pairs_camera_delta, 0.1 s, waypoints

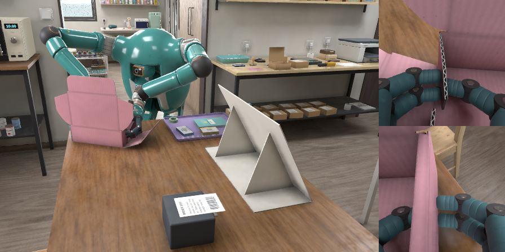R -483 35 1296, -16 93 -32, -97 -9 21, 5, tips 0 -21 129, 12 1 131, -12 1 131. L -262 41 1233, -20 81 -55, -97 -11 20, 0, tips 0 9 129, 12 -7 131, -12 -6 131. Base. Camera 545, 2 -93 -38

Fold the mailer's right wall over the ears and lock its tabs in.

R: position x=-2 y=+15 z=+6 rotation rx=-1.2 ry=+0.8 rz=+1.6 grip=-4 thumb thumb_x=+0 thumb_y=+6 thumb_z=-2 index index_x=+0 index_y=-5 index_z=-2 middle middle_x=+0 middle_y=-5 middle_z=-4 | L: position x=-4 y=-2 z=+1 rotation rx=+0.3 ry=+0.7 rz=+0.4 thumb thumb_x=+0 thumb_y=-14 thumb_z=-10 index index_x=+0 index_y=+16 index_z=-12 middle middle_x=+0 middle_y=+9 middle_z=-5 | base forward=+0 left=+0 turn_left=+0.0
